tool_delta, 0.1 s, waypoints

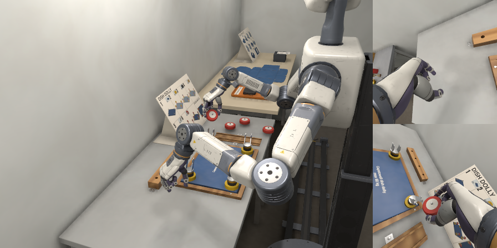R 102 673 1478, -1 100 -4, -95 -2 -30, 37, tips 15 11 124, 16 82 125, 6 45 63, -10 42 56, -22 42 50. L -62 701 928, 24 97 3, 96 -25 11, 30, tips 15 -16 124, 15 -78 125, 6 -44 74, -10 -40 66, -21 -39 59. Base. Camera 847, -2 44 90, 100 4 0

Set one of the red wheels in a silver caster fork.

R515504486497474465485t501519497i501481498m500500500r500500501l500500500 L500501501500500500501t500501500i500500500m500500500r500500500l500500500 B500500500
